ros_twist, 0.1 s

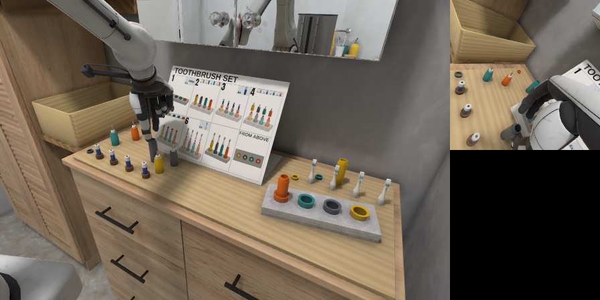R 603 -92 125, 0 -1 -100, 98 21 0, 48, tips 21 32 177, 34 101 179, 9 101 178, -14 57 94, -30 56 85. Camera -77 -392 455, 87 9 -49, 11 -99 2

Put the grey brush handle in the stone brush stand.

twist: {linear: {x: -0.002, y: -0.009, z: -0.042}, angular: {x: 0.00, y: 0.00, z: 0.00}}
gripper: {position: 0.039}
thumb: {thumb_x: 0.000, thumb_y: 0.030, thumb_z: 0.000}
index: {index_x: 0.000, index_y: -0.030, index_z: 0.000}
middle: {middle_x: 0.000, middle_y: -0.020, middle_z: 0.000}
ring: {ring_x: 0.000, ring_y: 0.000, ring_z: 0.000}
little: {little_x: 0.000, little_y: 0.000, little_z: 0.000}
